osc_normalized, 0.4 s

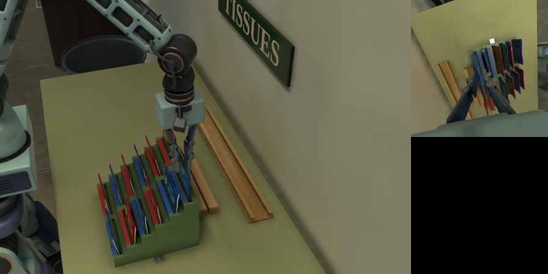R 437 -193 231, 0 0 -100, -100 0 0, 14. Base. Camera 218 -1031 971, 25 75 -61, 95 -32 -1

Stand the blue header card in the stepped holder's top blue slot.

[-0.003, -0.006, 0.151, 0.000, 0.000, 0.000, 0.80, 0.000, 0.000, 0.000]
